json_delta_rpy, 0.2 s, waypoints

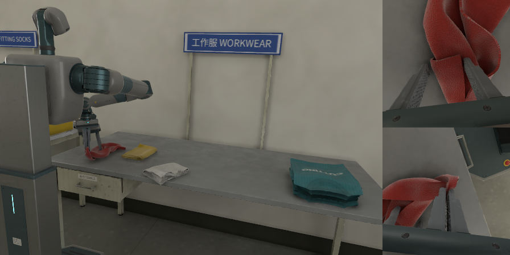R 327 24 897, 0 0 -100, -85 53 0, 4. L 459 71 830, 7 -20 -98, 31 -93 21, 68. Base. Camera -934 -965 1375, 94 26 -22, 28 -96 5

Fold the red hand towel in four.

{"right": {"position": {"x": -0.1, "y": 0.0, "z": 0.0}, "rotation": {"roll": 0.0, "pitch": 0.1, "yaw": 0.1}, "grip": 0.00}, "left": {"position": {"x": -2.0, "y": 5.6, "z": 1.1}, "rotation": {"roll": 0.0, "pitch": 0.2, "yaw": 0.0}, "grip": 0.42}, "base": {"forward": -0.1, "left": 0.1, "turn_left": 0.0}}
